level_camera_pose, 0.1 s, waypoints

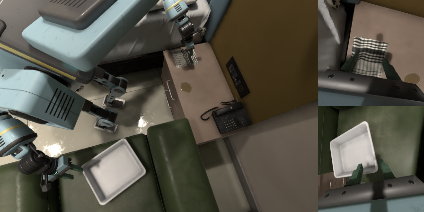R -340 894 -37, 49 84 -23, -78 30 -55, 48. L 271 953 745, 32 94 8, 24 0 -97, 70. Camera 1049, 6 94 33, 100 -6 0
R415723241549584477422530445048 L568738436532594508524500403070

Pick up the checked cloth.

L567743436533594508524500403070
